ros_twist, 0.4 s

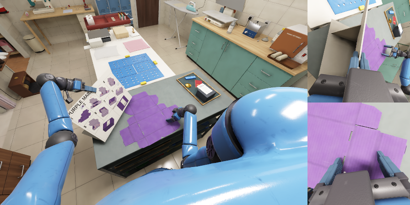R 459 -349 20, 45 25 -86, 49 -87 0, 94. L 715 111 278, 12 -69 -71, -60 -62 50, 7. Base. Camera 97 -28 817, 54 -25 -80, -42 -91 0

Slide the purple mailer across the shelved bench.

right_twist: {linear: {x: -0.035, y: -0.064, z: 0.001}, angular: {x: 0.00, y: 0.00, z: -0.08}}
right_gripper: {position: 0.094}
left_twist: {linear: {x: 0.000, y: 0.000, z: 0.000}, angular: {x: 0.00, y: 0.00, z: 0.00}}
left_gripper: {position: 0.004}
cmd_vel: {linear: {x: 0.000, y: 0.000}, angular: {z: 0.000}}
